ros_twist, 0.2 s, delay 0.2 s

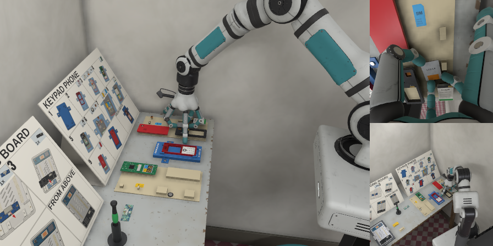R 608 -233 763, 3 3 -100, -78 -62 -4, 44, tips 0 -32 133, 108 -35 134, 18 24 132, -17 24 132, -109 -35 133. Camera 332 740 1439, 22 -81 -55, -95 -29 5

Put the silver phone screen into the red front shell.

twist: {linear: {x: 0.002, y: 0.015, z: 0.076}, angular: {x: 0.00, y: 0.00, z: -0.02}}
gripper: {position: 0.043}
thumb: {thumb_x: 0.000, thumb_y: 0.000, thumb_z: 0.000}
index: {index_x: 0.000, index_y: 0.000, index_z: 0.000}
middle: {middle_x: 0.000, middle_y: 0.000, middle_z: 0.000}
ring: {ring_x: 0.000, ring_y: 0.000, ring_z: 0.000}
little: {little_x: 0.000, little_y: 0.000, little_z: 0.000}
